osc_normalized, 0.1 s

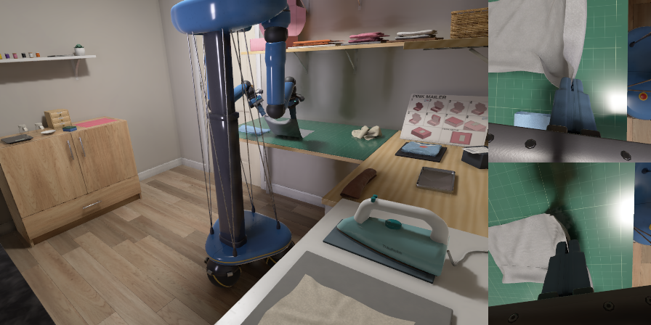R 389 -128 972, 22 0 -98, -98 0 -22, 2. L 390 115 971, 18 -50 -85, -95 12 -27, 1. Base. Camera -1202 -1094 1380, 70 62 -36, 65 -76 -6

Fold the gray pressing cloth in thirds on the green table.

[-0.020, 0.008, -0.055, 0.000, 0.032, 0.001, 0.89, -0.023, 0.009, -0.055, 0.048, -0.020, -0.078, 1.00, 0.000, 0.000, 0.000]
